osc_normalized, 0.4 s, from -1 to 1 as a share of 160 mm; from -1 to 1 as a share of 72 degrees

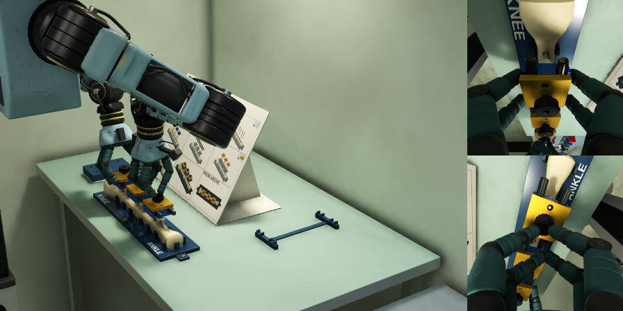R 291 -1 120, -1 6 -100, -94 -34 -1, 9, tips 18 -13 129, 19 12 129, -19 4 127, -19 -6 128. L 296 170 86, 1 -34 -94, 100 1 1, 47, tips 19 33 131, 19 -30 131, -19 -31 131, -19 32 131. Base. Camera -315 -1367 795, 48 79 -37, 85 -52 0

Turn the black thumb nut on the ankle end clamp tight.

[0.009, 0.003, 0.000, 0.000, 0.000, -0.073, 1.00, 0.000, 0.000, 0.000, 0.000, 0.000, 0.000, 0.000, 0.000, 0.000, 0.000, 0.000, 0.000, 0.000, 0.000, 0.000, 0.000, 0.000, 0.000, 0.44, 0.000, 0.000, 0.000, 0.000, 0.000, 0.000, 0.000, 0.000, 0.000, 0.000, 0.000, 0.000, 0.000, 0.000, 0.000]
